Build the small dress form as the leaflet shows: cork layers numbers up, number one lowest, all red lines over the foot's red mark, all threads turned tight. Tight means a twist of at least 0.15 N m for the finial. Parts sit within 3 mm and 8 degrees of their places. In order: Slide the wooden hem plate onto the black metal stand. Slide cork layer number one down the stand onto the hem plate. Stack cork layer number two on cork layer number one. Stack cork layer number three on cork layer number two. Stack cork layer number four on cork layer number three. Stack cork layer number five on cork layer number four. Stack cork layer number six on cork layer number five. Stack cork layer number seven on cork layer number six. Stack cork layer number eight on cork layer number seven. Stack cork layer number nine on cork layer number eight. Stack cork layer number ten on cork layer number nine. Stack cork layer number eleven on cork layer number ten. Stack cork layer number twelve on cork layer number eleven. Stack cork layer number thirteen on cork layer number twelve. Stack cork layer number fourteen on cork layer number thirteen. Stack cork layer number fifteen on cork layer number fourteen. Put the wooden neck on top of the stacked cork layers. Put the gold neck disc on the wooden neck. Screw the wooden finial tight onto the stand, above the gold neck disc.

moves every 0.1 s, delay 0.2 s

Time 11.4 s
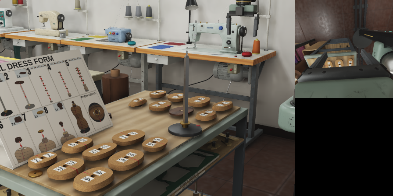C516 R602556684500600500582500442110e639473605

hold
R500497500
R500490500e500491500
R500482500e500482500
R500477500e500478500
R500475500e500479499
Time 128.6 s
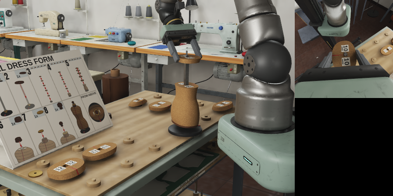C516 R533562565530571436409501458073e556468541

R500528500
R500521500
R500515500
R500510500
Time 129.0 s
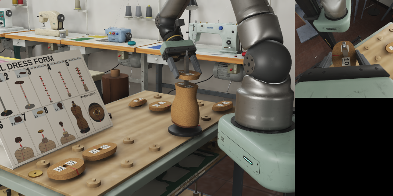C516 R533576565530571436409501459073e554473548

R500506500
hold
R500501500500500500512
hold
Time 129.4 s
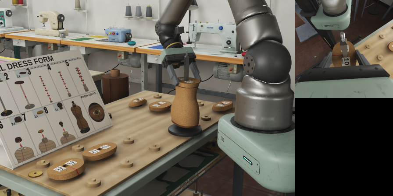C516 R533581565530571436409501459073e553475551

hold
hold
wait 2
R499495504
R497491508
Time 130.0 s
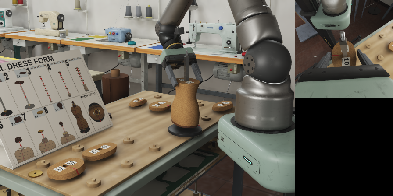C516 R533581565530571436409501459085e553475551

R495487511
R493485515500501500500
R491488522500503500500
R489494529499507500500
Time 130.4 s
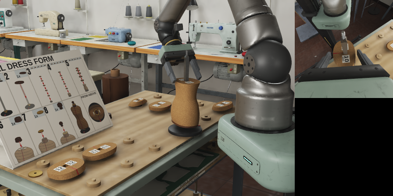C516 R532577568530571436409501459085e553475551

R487503536499514500500
R487512540500520500503
R488519542500522500500e504530531
R488523542500523500500
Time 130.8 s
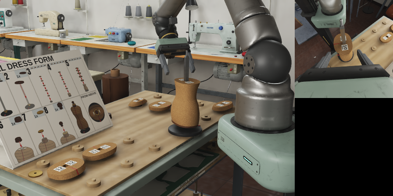C516 R527574581522571433405501470085e552481557

R489526543500523501500
R489527543500523501500
R489529543501523500500
R489529542501523500500
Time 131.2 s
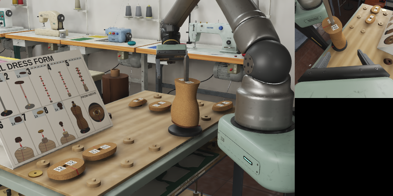C516 R521584599498570429400501503088e553495570

R490528541501522501500
R491527539500520501500
R492524533500517500500
R494521525501513500500
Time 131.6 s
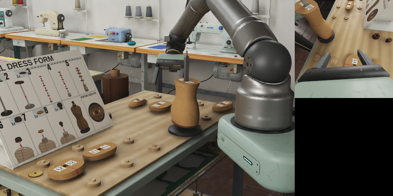C516 R516596618475571434407500536088e555511580

R496516515501508500500
R498512508501505500500
hold
hold
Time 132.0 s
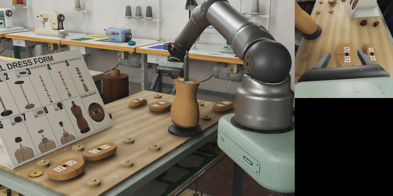C516 R514605629463571440415501553088e556524585

R500500500
hold
hold
R498504497
R495509494
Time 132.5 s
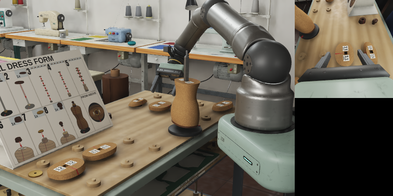C516 R513606630461571441416500555088e556524586

R493517491
R494523491
R496522494
R497517497
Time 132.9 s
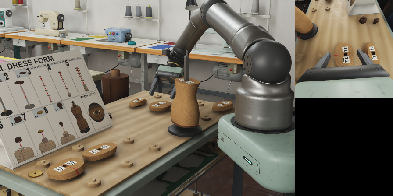C516 R512610627461571441416500555088e555525586

R499512499
R500508500
R500504500
R500501500500500500484
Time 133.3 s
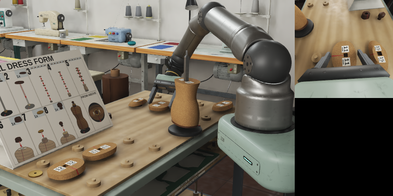C516 R510618625462571441416500555088e554528586

R500500500
hold
hold
R500499500500500500493
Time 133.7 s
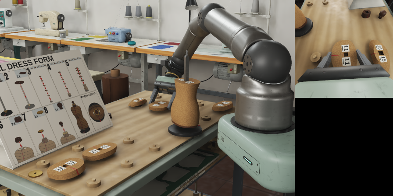C516 R511619625462571441416500555077e554529586

R500494500
R500486500
R501473498500499500500
R503462494499497501500e505473493
R506453485499493501500e505465490
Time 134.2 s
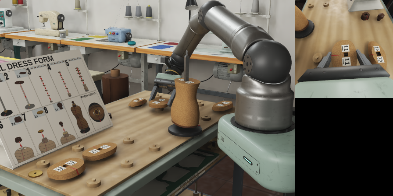C516 R511615625462571441416500555077e554527586

R510449478498489501500e504461485
R511447473498486501500e502460483
R513448471497484500500e501462481
R514449469497484500500e501463479
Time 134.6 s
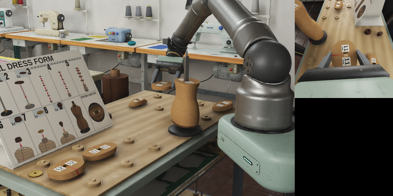C516 R514594618468570436410499544077e556512581

R514450468497484500500e502465477
R514449468498484501500
R513450468498483501500
R514452466497483500500
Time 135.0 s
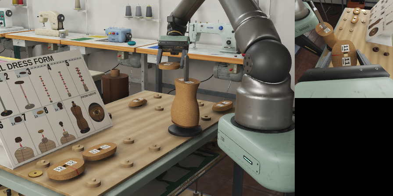C516 R520572605484567428402500522077e557495572

R514455464498483499500
R515459460499482500500
R515464457499481500500
R514477458500481500500
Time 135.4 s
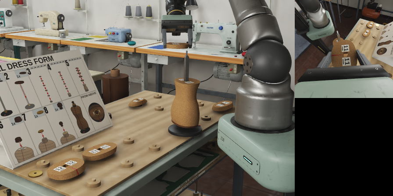C516 R526551589502566425400500497077e558480559

R511491461502482500500
R507505468503484500500
R504515476504486501500
R501516486503490501500
